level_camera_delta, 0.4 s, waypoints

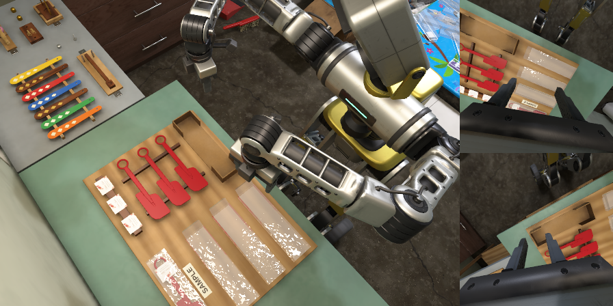R -38 847 672, 7 100 3, 41 0 -91, 37. L 90 786 352, 5 100 6, 77 0 -64, 78. Base. Camera 1065, 4 88 46, 100 -4 0

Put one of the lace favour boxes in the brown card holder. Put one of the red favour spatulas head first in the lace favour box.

R457543461503552483491 L476562443516448492500 B500500500
